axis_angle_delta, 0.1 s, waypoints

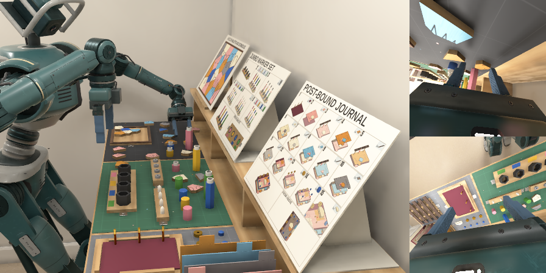R 311 -332 290, 1 0 -100, 0 100 0, 110. L 491 434 38, 17 -66 -73, 97 25 -1, 53. Base. Camera 550 -1457 652, 2 95 -31, 100 -1 2

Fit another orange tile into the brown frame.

right position: 0.0 0.0 0.0; rotation: 0.34 0.94 -0.01 0.7
left position: 1.5 -0.2 -0.2; rotation: -0.48 -0.17 0.86 4.1
base: 0.0 -0.1 0.0
